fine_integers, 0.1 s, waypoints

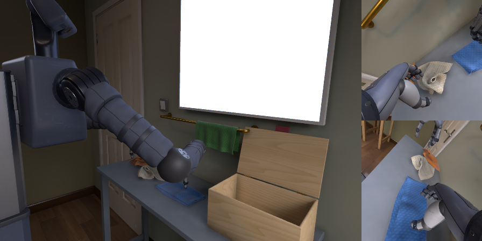R 499 -231 66, 1 3 -100, 40 92 3, 74, tips 15 2 124, 21 91 125, 4 91 125, -13 92 121, -27 94 108. L 486 64 138, 2 -1 -100, -99 14 -2, 60, tips 15 -10 124, 21 -84 125, 4 -84 126, -13 -85 122, -28 -87 109. Camera -224 -815 506, 77 62 -15, 63 -77 1
49926,-23084,6583,6332,30726,473,7423,1486,193,12410,2144,9110,12507,354,9123,12515,-1269,9189,12140,-2741,9377,10753,48555,6387,13760,-20561,23689,-358,5986,1485,-951,12448,2132,-8445,12530,400,-8429,12555,-1281,-8464,12186,-2806,-8729,10948

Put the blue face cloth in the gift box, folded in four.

49567,-21997,5325,3723,31154,466,7453,1495,136,12409,2141,9130,12505,357,9142,12516,-1265,9186,12138,-2721,9321,10818,47144,10124,14194,-20608,23745,-825,6202,1488,-947,12446,2128,-8467,12530,400,-8547,12554,-1282,-8582,12186,-2706,-8836,10948
